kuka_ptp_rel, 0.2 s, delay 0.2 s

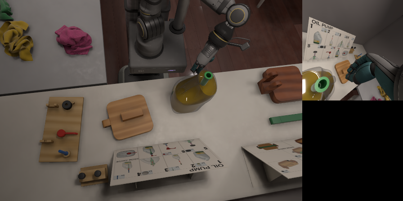R joints -25 -11 22 106 -33 90 99, 326 158 367, 0 -1 -100, 63 -78 0, 5, tips 13 30 104, 18 47 105, 4 48 105. Torso joints 508. Base. Camera 685 -77 1020, -35 8 -93, 6 100 6

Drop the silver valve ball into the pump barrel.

PTP_REL {A1 -0.36, A2 1.28, A3 0.58, A4 0.03, A5 -0.37, A6 -0.37, A7 1.50}
GRIP(0.0)
